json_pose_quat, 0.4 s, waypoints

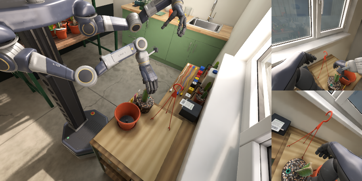R 556 170 252, 0 0 -100, 91 -41 0, 68, tips 15 5 124, 21 88 126, 4 88 126, -12 89 121, -28 91 109. L 531 408 496, -16 -61 -78, -92 37 -10, 96, tips 15 12 123, 21 -106 124, 4 -106 125, -13 -107 122, -28 -104 102. Base. Camera 717 -338 769, -29 62 -73, 86 51 9
{"right": {"position": [0.556, 0.170, 0.252], "rotation": [0.001, 0.838, 0.545, 0.000], "gripper": 0.068, "thumb": [0.015, 0.005, 0.124], "index": [0.021, 0.088, 0.126], "middle": [0.004, 0.088, 0.126], "ring": [-0.012, 0.089, 0.121], "little": [-0.028, 0.091, 0.109]}, "left": {"position": [0.531, 0.408, 0.496], "rotation": [0.246, 0.515, -0.789, 0.226], "gripper": 0.096, "thumb": [0.015, 0.012, 0.123], "index": [0.021, -0.106, 0.124], "middle": [0.004, -0.106, 0.125], "ring": [-0.013, -0.107, 0.122], "little": [-0.028, -0.104, 0.102]}, "base": [0.000, 0.000, 0.000]}

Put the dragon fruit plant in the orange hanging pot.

{"right": {"position": [0.554, 0.169, 0.206], "rotation": [0.003, 0.837, 0.547, -0.002], "gripper": 0.052, "thumb": [0.015, 0.014, 0.124], "index": [0.021, 0.081, 0.126], "middle": [0.004, 0.079, 0.126], "ring": [-0.012, 0.080, 0.121], "little": [-0.027, 0.082, 0.110]}, "left": {"rotation": [0.245, 0.518, -0.788, 0.225]}}
